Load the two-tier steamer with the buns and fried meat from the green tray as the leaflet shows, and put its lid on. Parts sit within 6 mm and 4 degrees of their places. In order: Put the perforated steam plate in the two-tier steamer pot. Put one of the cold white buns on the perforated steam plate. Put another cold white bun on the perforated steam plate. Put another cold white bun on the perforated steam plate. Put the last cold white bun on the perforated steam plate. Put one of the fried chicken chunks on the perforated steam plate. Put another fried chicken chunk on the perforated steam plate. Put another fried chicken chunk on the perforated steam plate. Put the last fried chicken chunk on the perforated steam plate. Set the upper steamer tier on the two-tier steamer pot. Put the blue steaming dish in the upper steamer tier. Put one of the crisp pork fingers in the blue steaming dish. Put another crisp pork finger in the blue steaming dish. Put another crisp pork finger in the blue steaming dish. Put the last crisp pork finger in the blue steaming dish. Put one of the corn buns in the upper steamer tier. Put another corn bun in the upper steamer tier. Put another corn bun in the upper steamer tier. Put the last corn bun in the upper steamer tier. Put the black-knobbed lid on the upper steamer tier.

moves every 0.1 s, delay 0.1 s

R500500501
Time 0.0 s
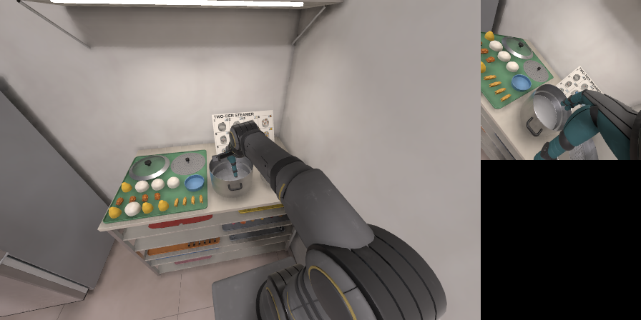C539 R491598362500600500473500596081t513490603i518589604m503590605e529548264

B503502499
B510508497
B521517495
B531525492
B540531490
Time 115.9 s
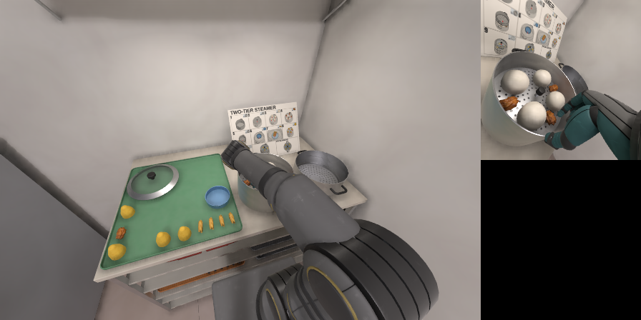C540 R512613348501600500578499563021t513516605i512563606m506537562e529550261

R461501492500477501500
R461500492500477501500
R461502491499477500500
R461503491499477500500
R461505492500477500500
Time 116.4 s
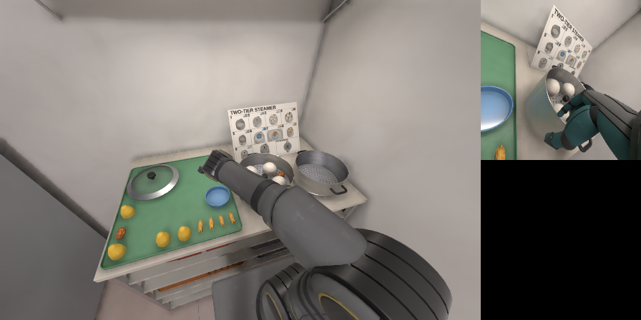C540 R496613344501600500553500585021t513516605i512563606m506537562e530551259

R461506492500477501500
R461506492500477501500
R461506492500477501500
R462506492500477501500
R461506492500477500500
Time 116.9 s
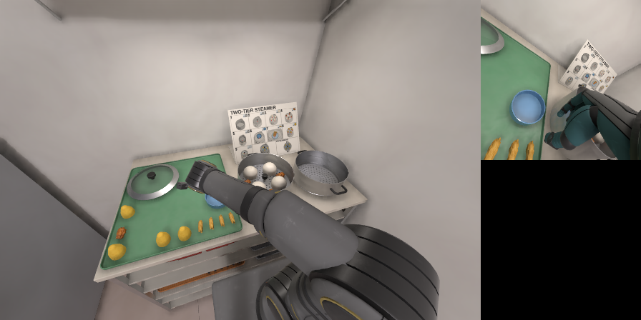C540 R478616340501600500520500598021t513516605i512563606m506537562e530551261

R461506492499477500500
R461506492500477500500
R461506492500477501500
R461506492500477501500
R461506492499477501500
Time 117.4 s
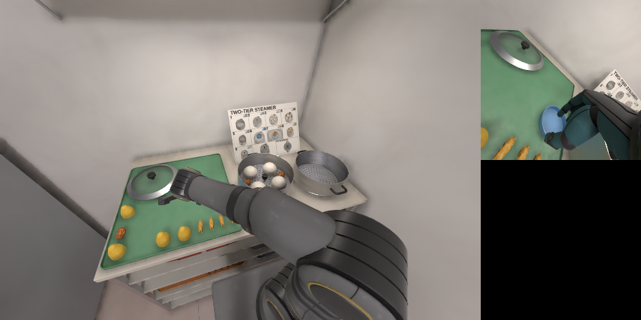C540 R460619336501600500484500599021t513516605i512563606m506537562e527550265

R461506492499477501500
R462507492500477501500
R461506492500477501500
R461506492500476501500
R461506492500477501500
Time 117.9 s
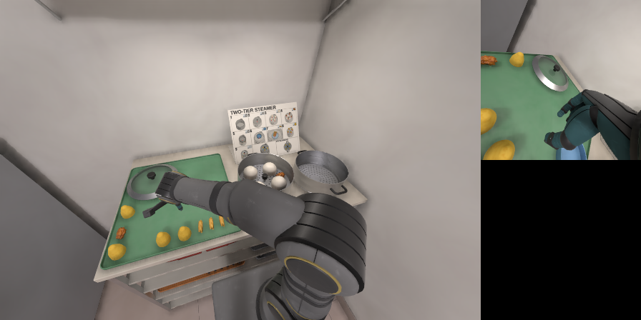C540 R440622332501600500447500585021t513516605i512563606m506537562e520551273

R461506491500477501500
R461506491500477500500
R462506492500477500500
R462506492500477501500
R462506492500477501500e478512521
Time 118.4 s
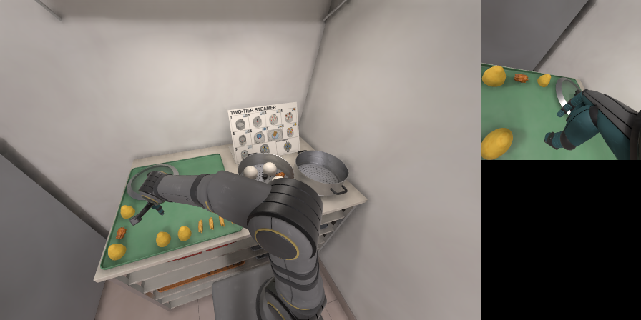C540 R424624328501600500423501563021t513516605i512563606m506537562e513553280

R461506492499477501500
R461506492499477500500
R462506492500477501500
R462506492500477501500
R462506492500477501500
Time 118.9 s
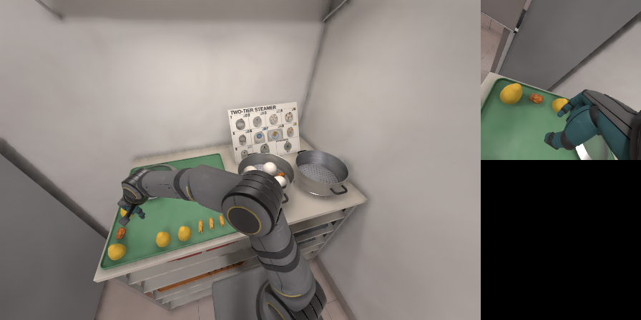C540 R405627324501600500404501529021t513516605i512563606m506537562e501562294

R462506492500477501500
R463506492500478501500
R468507493500481501500
R475508495500485500500
R484511496500490501500
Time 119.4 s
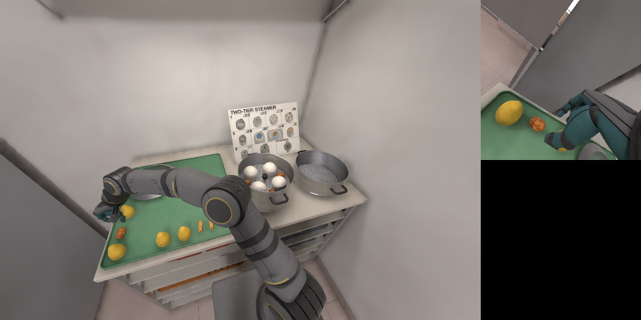C540 R388631320501600501400501495021t513516605i512563606m506537562e488576302

R492512498
R498509500500498501500
hold
hold
hold
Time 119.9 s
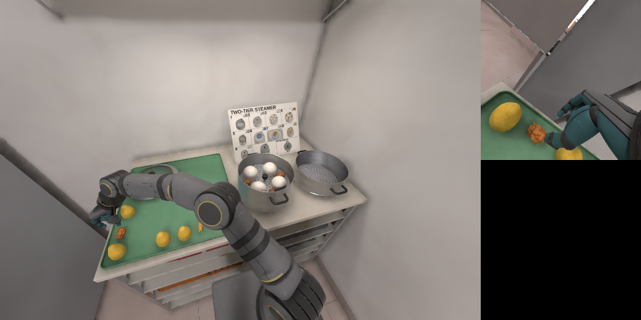C540 R385635320500600501401500488021t513516605i512563606m506537562e486580303

R501506500
R502514500499500500500
R503523500
R502527500
R502529500
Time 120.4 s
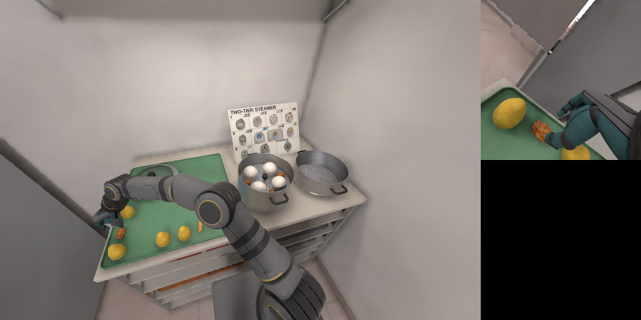C540 R386640320500600500401500488021t513516605i512563606m506537562e486581304

R501527500
R501520501
R501514500
R501507500
hold
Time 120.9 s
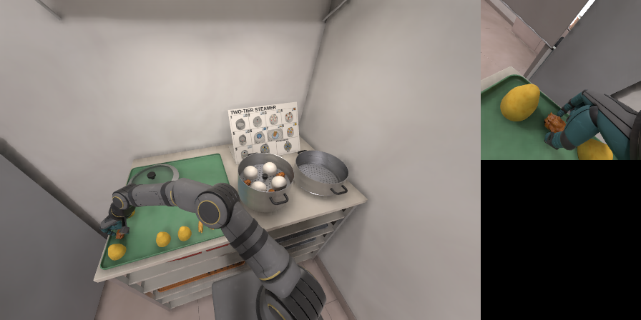C540 R386650319500600500401500488021t513516605i512563606m506537562e485584306

hold
Rt500503500i500495500
Rt500506500i500492500
Ri500492500
Rt500501500i500496499
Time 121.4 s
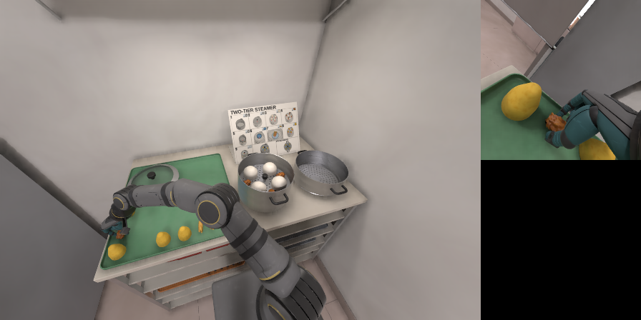C540 R386651320500600500401500488016t513519605i512558606m506537562e485584306

Rt500504499i501493498m500500499
Rt500506499i501493498m500500497
Rt501508498i501493498
Rm500500497
Rt501507499m500500497
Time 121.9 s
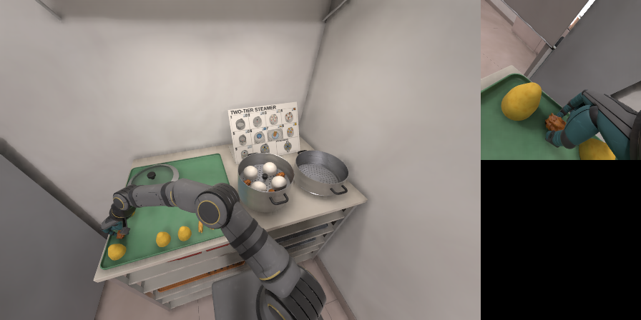C540 R386651320500600500401500488015t512519605i513557605m506537560e485584306

Ri501493499
hold
Rm500500498
R501498501
R502489501500501500500
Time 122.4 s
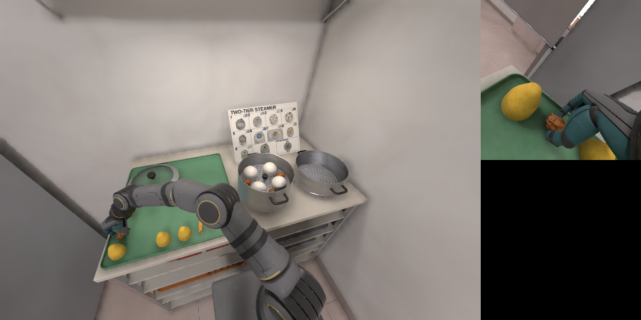C540 R386651320500600500401500488015t513519605i513557606m506537557e485584306

R505480502500503500500
R514474505500508500500
R524475509500513500500
R533479512500519500500
R538483513500521500500
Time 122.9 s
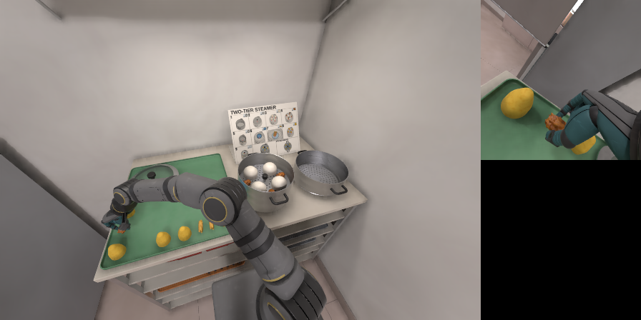C540 R391642322500600500400500500015t513519605i513557606m506537556e489577304

R540486514500523500500
R540487515500523500500
R540488515499523500500
R540488515499523499500
R540488515500523499500
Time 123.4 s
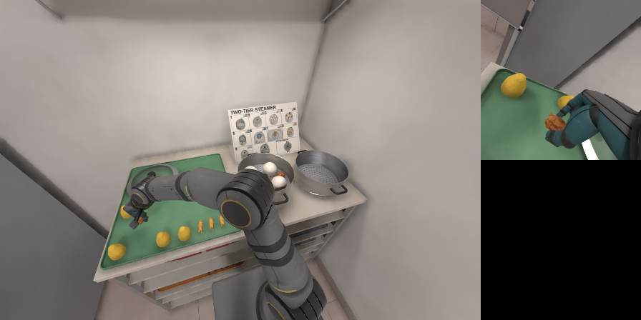C540 R410636328499600499407500538015t513519605i513557606m506537556e503560292

R539487515500523499500
R539487516500523500500
R539487516500523500500
R539488517500523499500
R538488518500523499500
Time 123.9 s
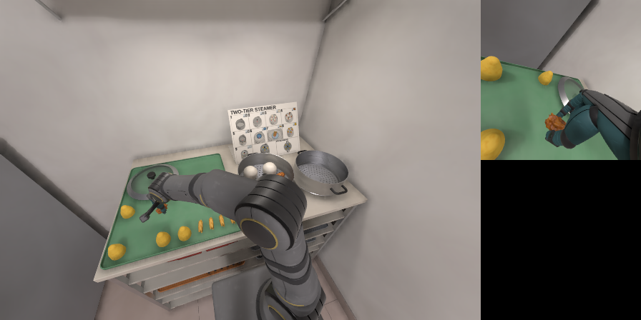C540 R428630335499600500427500568015t513519605i513557606m506537556e511554281

R538488519500523499500
R538488518500523499500
R538488519500523499500
R537488519500523499500
R537488519500523500500
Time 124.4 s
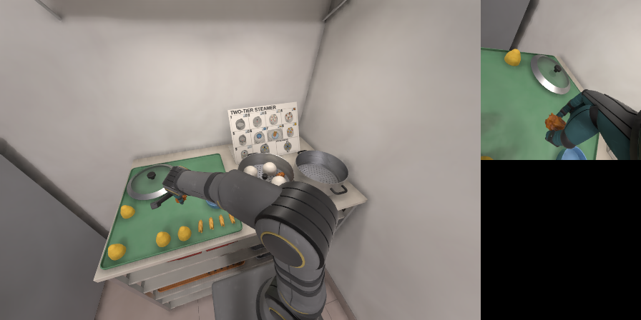C540 R443626342500600499452500588015t513519605i513557606m506537556e516552277

R537488519500523500500
R537488520501523500500
R536488521500523499500
R536488521500523499500
R536488521500523499500
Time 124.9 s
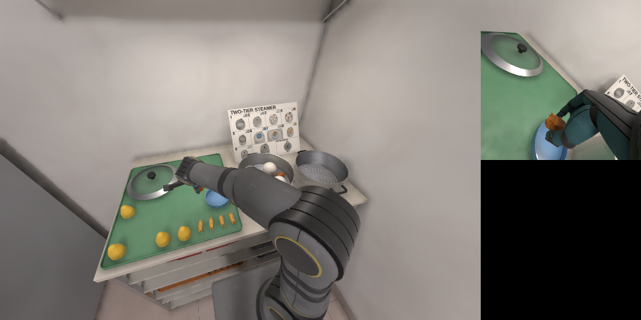C540 R461620352499600500490500599015t513519605i513557606m506537556e521551274

R536488522500523500500
R535488522500523500500
R535489523500523500500
R535490523500523499500
R535490523500523499500
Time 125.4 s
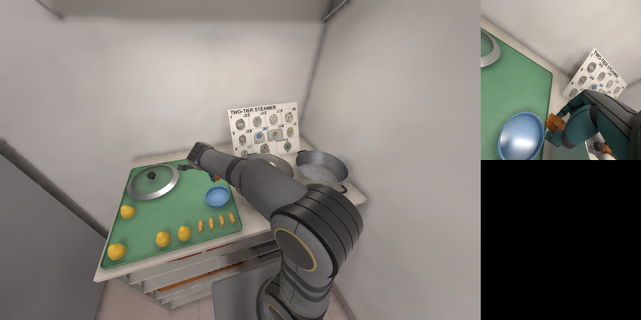C540 R477615362499600500526500597015t513519605i513557606m506537556e521551276

R535491524500523499500
R534493524500523500500
R534495525500523500500
R533496525500523500500
R534497526500523499500
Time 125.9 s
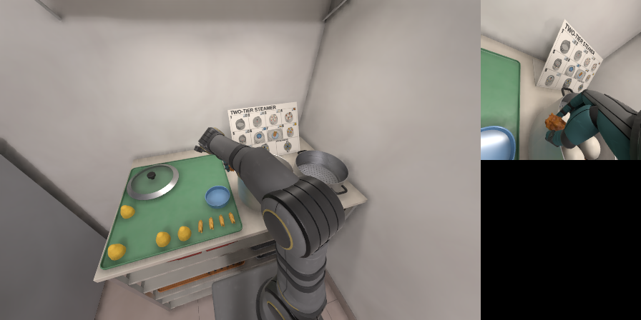C540 R490612371499600500555501583015t513519605i513557606m506537556e519552280

R533499526500523499500
R533500526501523499500
R532500526501523500500
R533500527501523500500
R533500527500523500500
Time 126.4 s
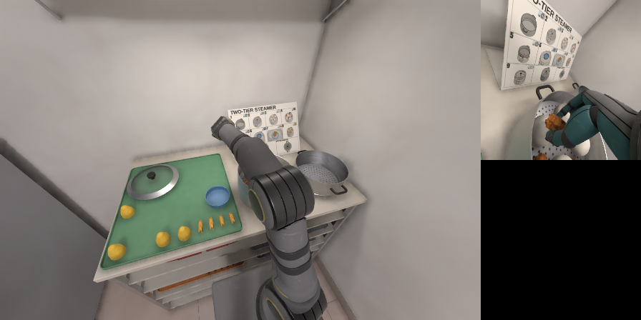C540 R505611383500600500581500558015t513519605i513557606m506537556e514556291

R533502526500522500500
R530513524500521500500
R527526521500518500500
R518536514500512499500
R509537507
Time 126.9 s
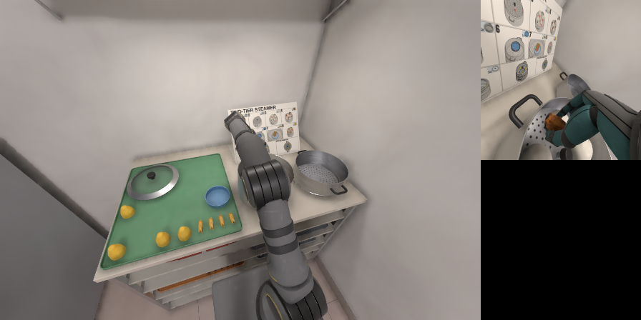C540 R518617393500600500596500529015t513519605i513557606m506537556e511564305

R503531502501502500500
R501522500
R501512500
hold
hold
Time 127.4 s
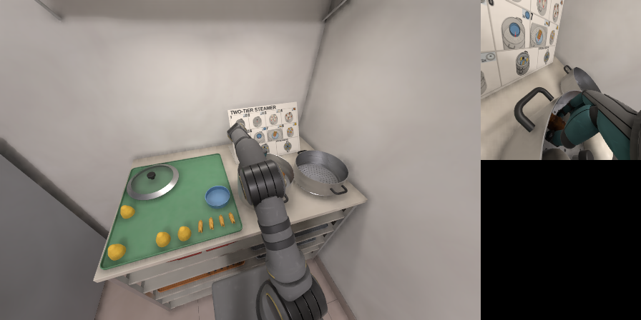C540 R520628394500600500597500526015t513519605i513557606m506537556e510568309

hold
R500506500
R499513500
R499517500
R500514500t500505499i500495499
R501509500t500502500i500498500
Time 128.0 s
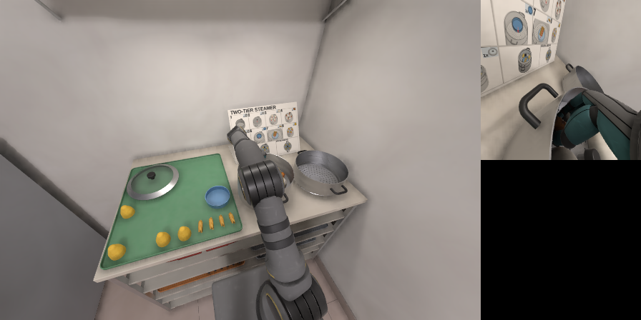C540 R519633394500600500597500526015t513519605i513557606m506537556e509568309

Rt500499500i500501500
R500501500t500498500
Rt500498500i500502500
Rt500498500i500502500
Rt500496500i500504500
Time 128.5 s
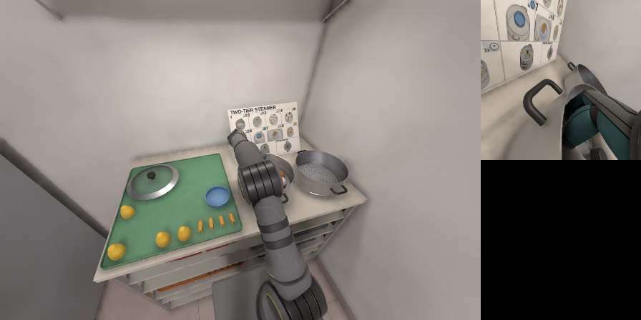C540 R520635394500600500597500526019t512517605i512559606m506537556e509569309

Rt500498500i500504500m500500501
Rt501500500m500500504
Rt500501500i500501500m500500505
hold
Rt500501500m499500503
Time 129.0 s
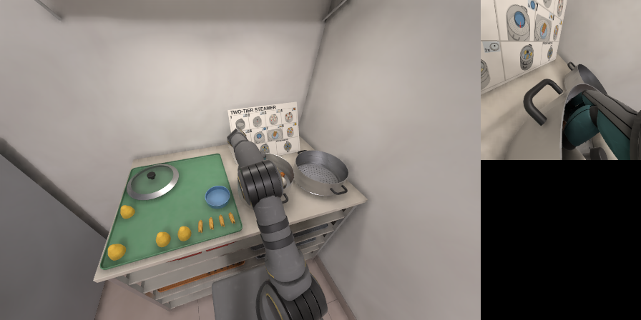C540 R520634394500600500597500526022t513515605i512563606m506537560e509569309

hold
hold
R501490500
R501479500
R500464500i500499500
R500455496i500499499
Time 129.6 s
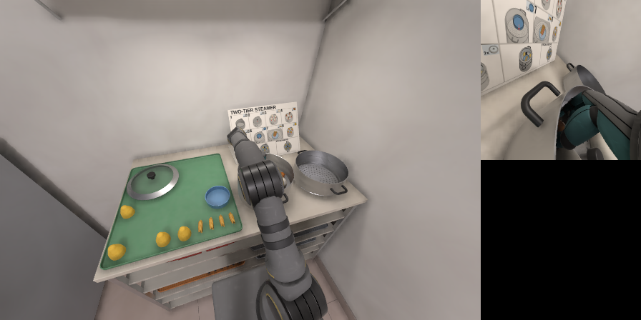C540 R520630394500600500596500526021t513516605i512563606m505536562e510567308

R499452484
R497456468
R495469452
R494482443499500500500
R495491440
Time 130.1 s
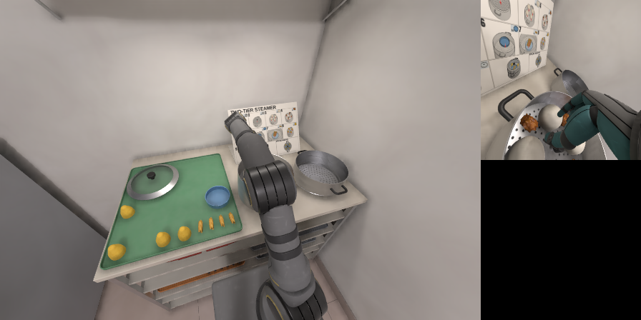C540 R518612382500600501596500526021t513516605i513562605m505536562e514557294

R495495441
R495496448
R496497457
R497498469
R498499479
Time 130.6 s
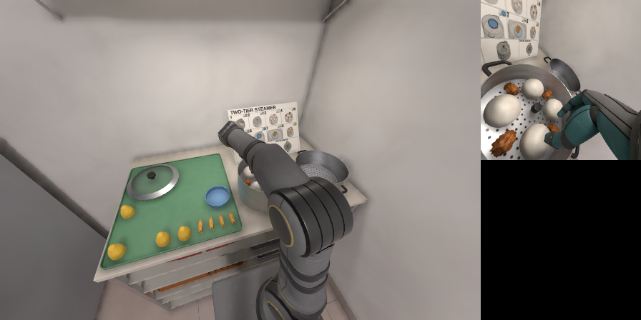C540 R516610360500600501596500527021t513516605i513562605m505536562e522551279

hold
R500500496
hold
hold
hold
R500500501
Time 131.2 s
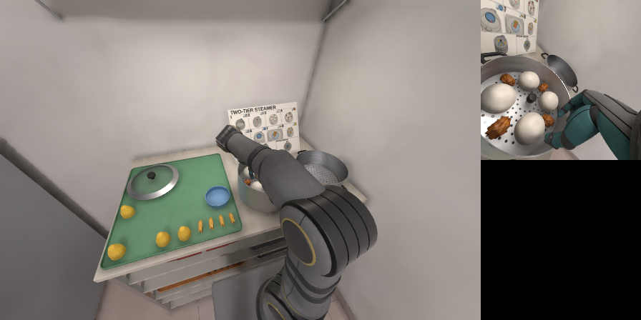C540 R515609355500600500596500526021t513516605i513562605m505536562e524551275

Rt500497500i500504501m500500504
Rt500489501i501512502m500503518
Rt500480500i503520501m499521536
Rt500477498i504519498m498541537
Rt500483497i504515497m499549524
Rt500490498m500531509
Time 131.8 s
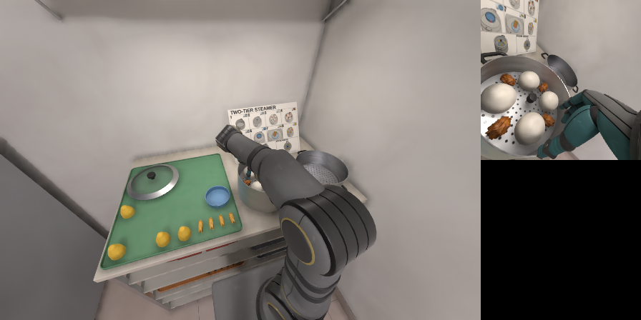C540 R515609355500600500596500526064t513496605i516583606m503563602e524551275

Rm500518501
hold
hold
hold
R506500507500496499500t500504501i500497500m500496500
R513500515500492499500t500509501i500492500m500491500
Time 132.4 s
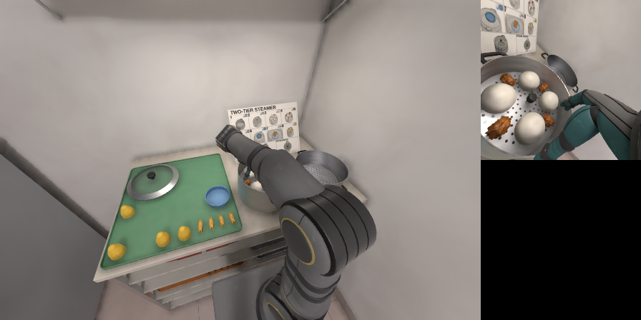C540 R515609355500600500596500526081t513489603i517586605m503589605e524551275

R524501526500487498500t500513501i500490500m500488500
R531501533500483498500t500514501m500488500
R537501538500480498500t500512500i501492499m500488500
R540501539501478498500t500512500i501490500m500488500
R542502537501477498500t500511500i500489500m500488500
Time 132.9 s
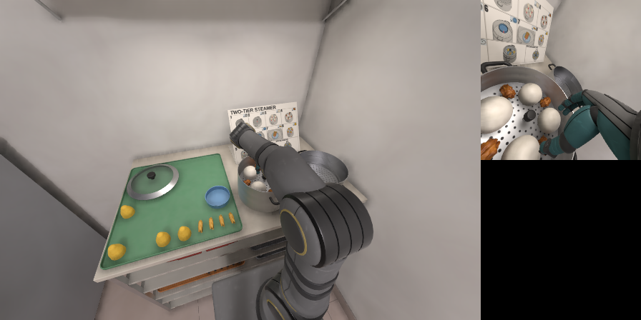C540 R525610366502600500589498545056t513505605i517574605m503574605e524551277

R543502534502477498500t500511500i500488500m500488500
R544502531502476498500t500509500i500495500m500495500
R544502527502476498500t500503500i500494500m500495500
R545502523502476498500t500503500
R546502519502477498500t500502499i500496499m500497499
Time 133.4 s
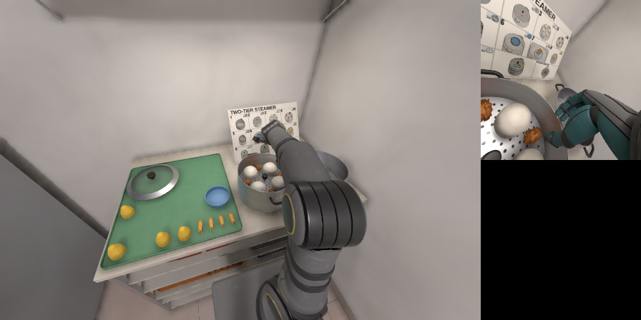C540 R546611381505600502565495576028t513519605i518560606m503559606e526552282

R547502516503477498500t500502500i500499500m500499500
R547502513503477498500
R547504509503477499500
R548505504503477499500
R549507498503477499500
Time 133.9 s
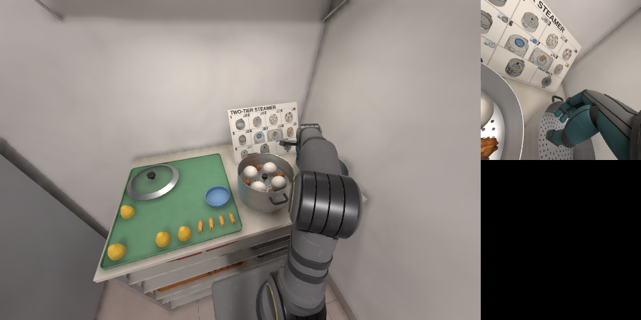C540 R565612387506600507537492592025t513521605i518558606m503558605e529553286

R550508493503476498500
R550508488503476499500
R550508484503476499500
R550508479503477499500
R551509475503477499500
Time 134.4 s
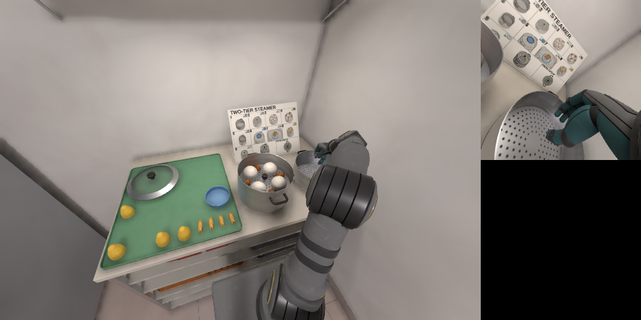C540 R587616384504599512502488599025t513521605i518558606m503558606e540556292

R550510472503477500500
R549510471503478500500
R543510474502481500500
R535511479502485500500
R522513487501490500500
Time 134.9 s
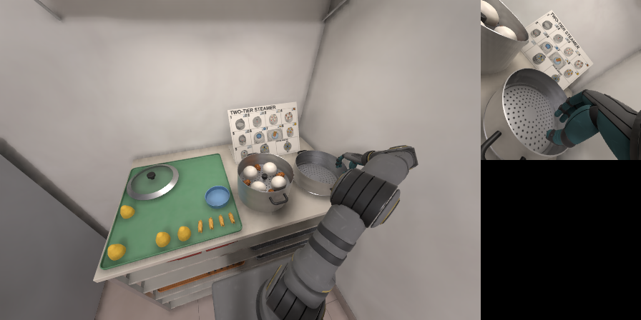C540 R610617373499598517468483593025t513521605i518558606m503558606e558562297

R511514493
R503510498500498500500
hold
hold
hold
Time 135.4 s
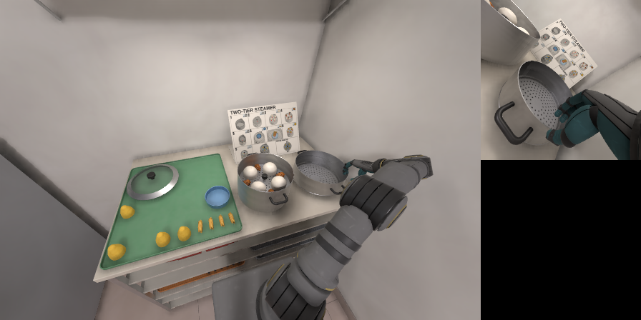C540 R615622369497598518460482590025t513521605i518558606m503558606e565567298

hold
hold
hold
R498500501
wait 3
R501506502
R502514505
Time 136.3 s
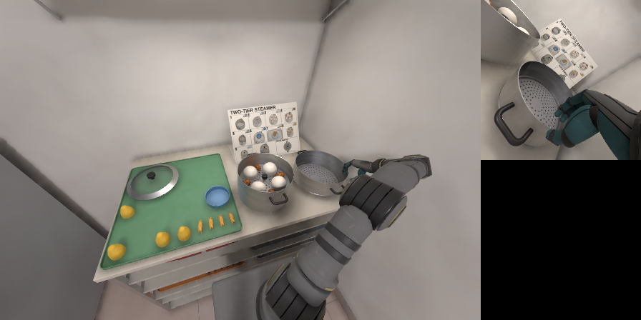C540 R615622369497598518460482590025t513521605i518558606m503558606e564567298

R502524507499500500500
R501529507
R500532505
R500532503
R500530501
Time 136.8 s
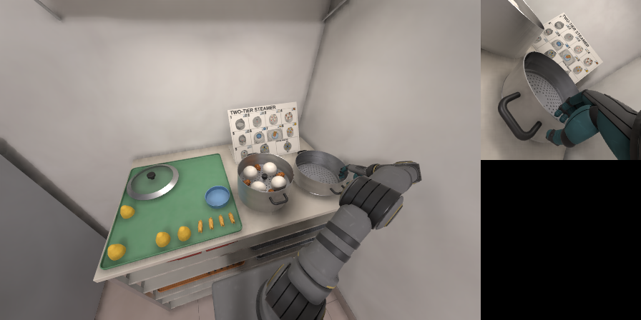C540 R616632371497598517460483590025t513521605i518558606m503558606e567570300

R500528500
R500522500
R500516501
R499508501
hold
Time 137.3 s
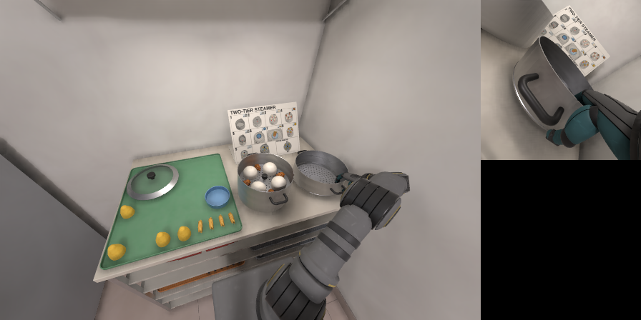C540 R616644372497598517460483590025t513521605i518558606m503558606e569574302

hold
Rt500503500i500496500m500497500
Rt500505500i500494500m500494500
Rt500505500i500494500
Rt500505500i500494500m500494500
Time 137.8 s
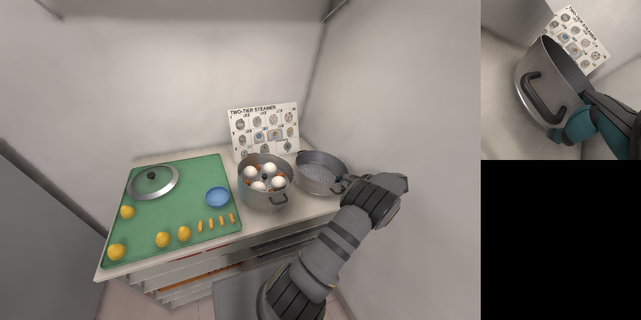C540 R616644372497598517460483590018t513524605i518554606m503554606e569574302

Rt500505500i500494500m500494500
Rt500505500i500494500m500494500
Rt500505500i500493500m500494500
Rt500506500i500493500m500498500
Rt500503500i500495499m500498499
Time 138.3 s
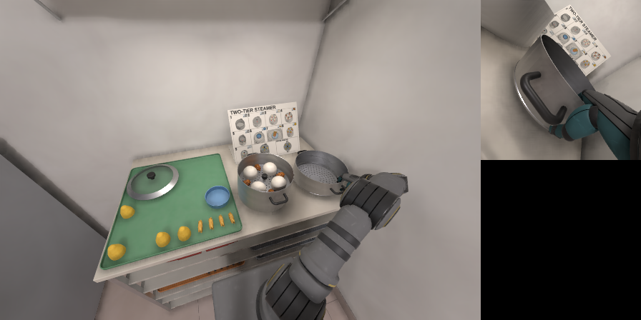C540 R616644372497598517460483590004t513530605i518546606m503547606e569574302

Rt501514494i499490495m501493496
Rt503526486i498484491m501488494
Rt504526486i498484491
Rt504526487
hold
R500499500500500501500t505530484i498481490m501487493
R501497500502500502500t505525487i498485492m501489494
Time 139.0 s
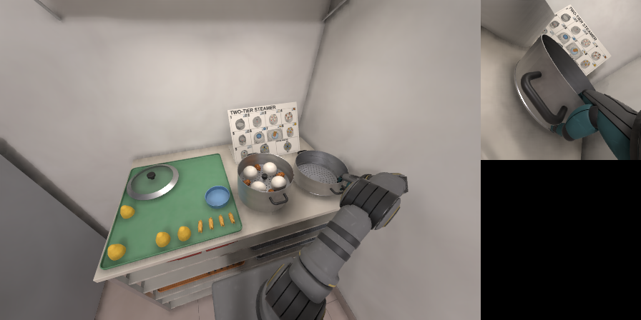C540 R616645372497598517460483590000t512533604i518541604m503546606e569574302

R501494500504500503500t505527486i498484491
R501490499507500504500t507530483i498482490m502488493
R500486499509500505500t506533480i497480488m500487492
R501477498509500505500t507535479i497479487m499486492
R501467499507500504500
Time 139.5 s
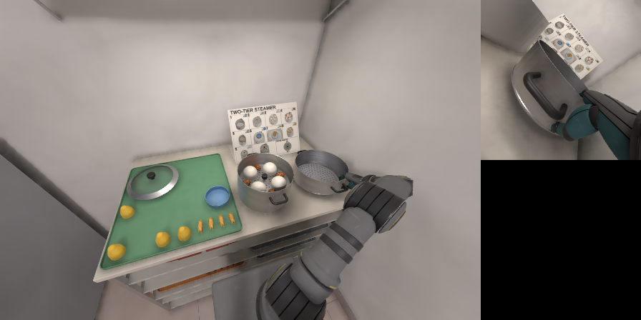C540 R616641371492596525461474588000t511533604i518541604m502545605e571574300

R501456499t509535478i498480488m502487493
R501450499
R502448498
R502447499
R502449498
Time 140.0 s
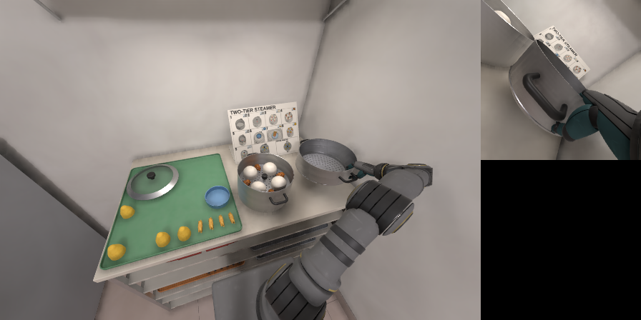C540 R617622371490595528461470587000t511533604i517540604m505544605e569570297

R501451499502500502500
R501458499t510535479m499487492
R501464499
R501474499
R501481500
